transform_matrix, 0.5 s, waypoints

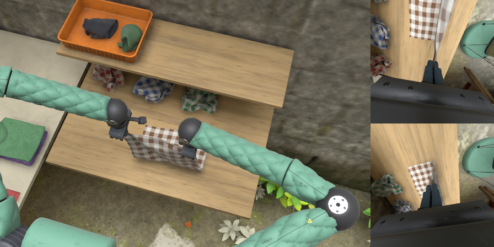R 614 -169 250, 12 0 -99, -99 0 -12, 2. L 612 98 250, 12 0 -99, -99 -1 -12, 2. Base. Camera -19 -317 1705, 45 12 -89, 28 -96 1
right matrix: 0.002 -0.992 0.124 0.614 -1.000 -0.003 -0.004 -0.169 0.004 -0.124 -0.992 0.250; gripper: 0.002
left matrix: 0.015 -0.992 0.121 0.612 -1.000 -0.015 0.002 0.098 0.000 -0.121 -0.993 0.250; gripper: 0.002
base: 0.000 0.000 0.000

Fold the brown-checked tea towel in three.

right matrix: 0.004 -0.999 0.045 0.561 -1.000 -0.004 -0.003 -0.170 0.003 -0.045 -0.999 0.194; gripper: 0.003
left matrix: 0.013 -0.999 0.040 0.559 -1.000 -0.012 0.004 0.097 -0.004 -0.040 -0.999 0.195; gripper: 0.000
